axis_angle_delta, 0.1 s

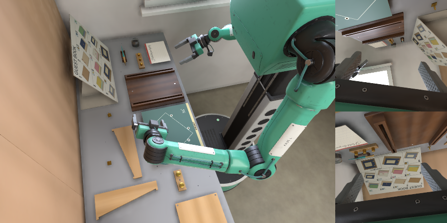R 259 -310 142, 86 -5 -52, 6 100 1, 110. L 507 77 192, -5 -86 -51, 91 -24 32, 110. Base. Camera 578 543 1019, -16 -50 -85, -97 25 4

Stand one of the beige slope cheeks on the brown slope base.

left position: 0.0 0.0 0.0; rotation: 1.00 -0.07 0.01 0.1
base: 0.4 3.4 0.4
